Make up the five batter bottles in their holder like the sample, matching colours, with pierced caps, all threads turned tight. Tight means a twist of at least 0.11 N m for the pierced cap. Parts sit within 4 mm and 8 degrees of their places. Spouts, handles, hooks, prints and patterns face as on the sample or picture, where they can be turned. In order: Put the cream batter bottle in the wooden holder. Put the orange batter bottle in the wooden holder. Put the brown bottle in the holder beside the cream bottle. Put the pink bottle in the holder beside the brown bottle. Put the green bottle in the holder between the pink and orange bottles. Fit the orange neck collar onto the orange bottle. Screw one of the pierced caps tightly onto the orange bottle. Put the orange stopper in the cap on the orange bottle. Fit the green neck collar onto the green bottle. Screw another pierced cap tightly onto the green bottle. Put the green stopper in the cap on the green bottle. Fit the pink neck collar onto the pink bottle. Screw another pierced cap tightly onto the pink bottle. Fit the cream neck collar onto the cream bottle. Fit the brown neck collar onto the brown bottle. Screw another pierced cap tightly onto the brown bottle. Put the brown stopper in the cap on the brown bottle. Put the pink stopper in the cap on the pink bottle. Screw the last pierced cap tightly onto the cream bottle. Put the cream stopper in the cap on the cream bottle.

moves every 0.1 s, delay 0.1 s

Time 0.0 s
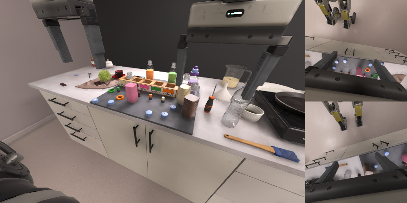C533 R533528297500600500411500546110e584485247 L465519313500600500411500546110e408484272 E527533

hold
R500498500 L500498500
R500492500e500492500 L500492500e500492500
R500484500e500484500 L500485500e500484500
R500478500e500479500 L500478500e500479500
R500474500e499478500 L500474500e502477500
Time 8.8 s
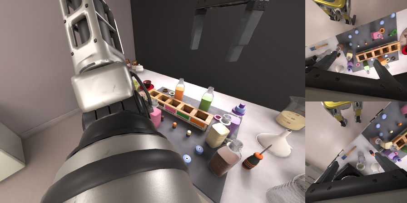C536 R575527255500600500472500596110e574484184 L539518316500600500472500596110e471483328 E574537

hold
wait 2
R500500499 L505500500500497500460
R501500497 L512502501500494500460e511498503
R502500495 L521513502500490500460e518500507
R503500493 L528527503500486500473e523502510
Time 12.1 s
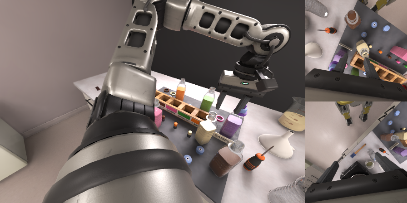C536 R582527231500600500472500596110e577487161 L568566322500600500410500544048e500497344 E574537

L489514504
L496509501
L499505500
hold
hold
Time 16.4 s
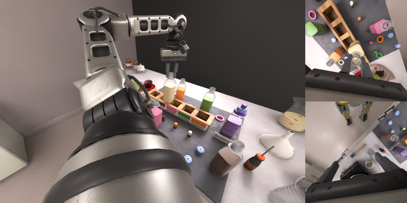C536 R582527231500600500472500596110e576487160 L526559382500600500400500490025e464509345 E574537

L473500542
L473501541500500500500
L475503537
L479504532
L486504522
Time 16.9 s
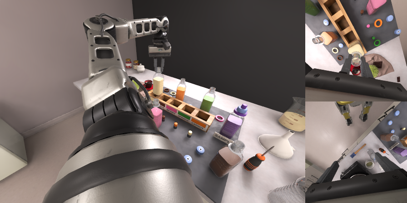C536 R582527231500600500472500596110e576487160 L512561402500600499400500490025e466513347 E574537

L492504512
L497502504
L500500501
hold
hold
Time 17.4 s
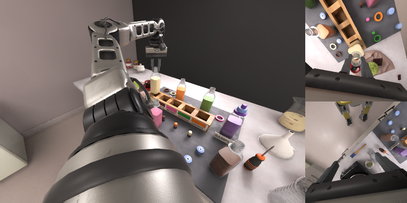C536 R582527231500600500472500596110e576487160 L510562406500600500400500490025e467514348 E574537

hold
L500505499
L500510499
L500515500
L499517500
L500519499
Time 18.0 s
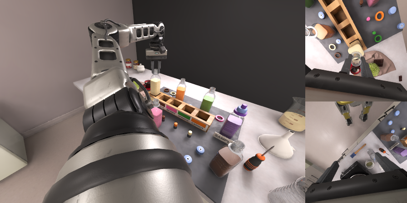C536 R582527231500600500472500596110e576487161 L510568406500600500400500490025e466516348 E574537

L500518499
L500515500
L500510500
L500505500
hold
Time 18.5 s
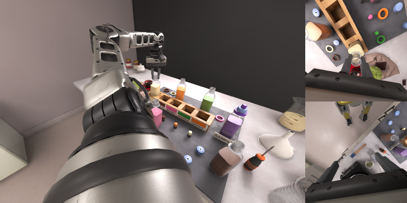C536 R582527231500600500472500596110e576487160 L510576405500600500400500490025e466517348 E574537

hold
L500501499500500500523
hold
hold
hold
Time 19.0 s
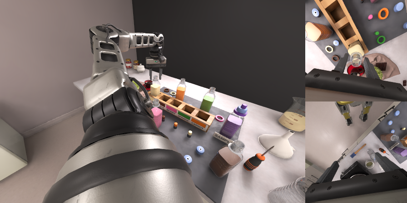C536 R582527231500600500472500596110e576487161 L510576405500600500400500490048e466517349 E574537

L500496500
L501490500500499500500
L507482500500498500500
L519476499500497500500
L529478497500496500500
